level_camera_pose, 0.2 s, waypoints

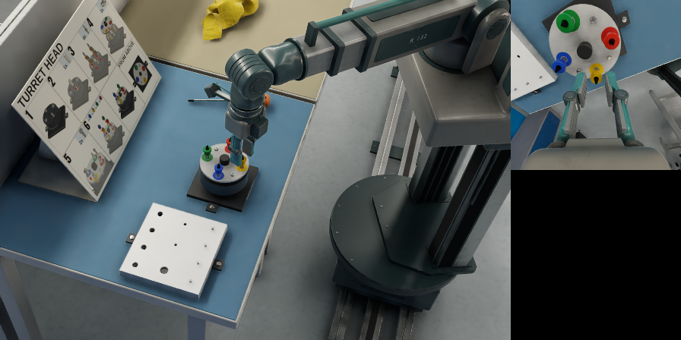R 51 1146 969, 0 100 0, 65 0 76, 26. Camera 2065, 5 78 63, 100 -7 0
R513786492500600500565500576026

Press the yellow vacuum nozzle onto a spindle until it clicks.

R513776492500600500565500576026
